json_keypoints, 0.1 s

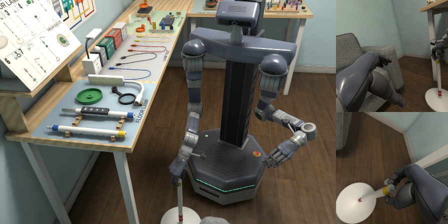R 494 -68 427, -1 0 -100, 99 -16 -1, 28, tips 15 25 124, 24 68 125, 6 68 125, -10 41 63, -22 40 56. L 286 308 596, 40 -50 -77, -86 9 -50, 96, tips 15 12 123, 21 -106 124, 4 -106 125, -13 -107 122, -28 -104 102. Base. Camera 1308 442 1604, -66 -45 -60, -53 84 -5
{"right": {"points": [494.9, -68.2, 547.2, 470.0, -64.6, 427.4, 517.2, -72.2, 426.9], "thumb": [14.9, 25.3, 124.2], "index": [24.2, 68.3, 125.4], "middle": [6.4, 68.0, 125.0], "ring": [-10.4, 40.9, 63.2], "little": [-21.7, 40.0, 55.8]}, "left": {"points": [238.6, 367.8, 688.6, 236.4, 313.2, 567.0, 336.2, 302.7, 625.3], "thumb": [15.0, 12.0, 123.1], "index": [21.1, -105.7, 124.2], "middle": [4.0, -106.2, 125.3], "ring": [-12.5, -106.9, 121.5], "little": [-28.1, -104.4, 102.2]}, "base": [0.0, 0.0, 0.000]}

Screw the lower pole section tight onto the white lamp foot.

{"right": {"points": [495.0, -69.5, 547.6, 471.7, -74.7, 427.6, 518.1, -64.0, 427.6], "thumb": [15.3, 25.3, 124.2], "index": [24.2, 68.4, 125.4], "middle": [6.7, 68.3, 124.9], "ring": [-10.4, 40.7, 64.5], "little": [-21.7, 40.0, 58.5]}, "left": {"points": [238.6, 367.9, 688.5, 236.4, 313.5, 566.8, 336.2, 302.9, 625.1]}, "base": [-0.1, 0.1, 0.000]}
